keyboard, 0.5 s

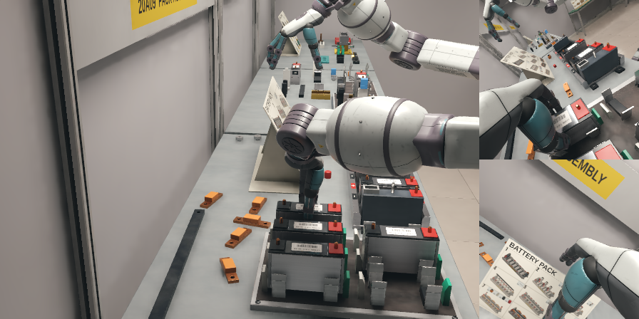R 172 326 1707, 0 100 0, -100 0 8, 119, tips 21 -14 152, 30 130 154, 6 130 155. L 160 556 1168, -1 100 0, -15 0 -99, 50, tips 22 -22 154, 30 -92 155, 6 -92 155. Base. Camera 660, 0 35 94, 100 0 0

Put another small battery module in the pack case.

L> r16 s1 x19 thumb 4 -31 -8 index 0 20 -5 middle 0 10 -4
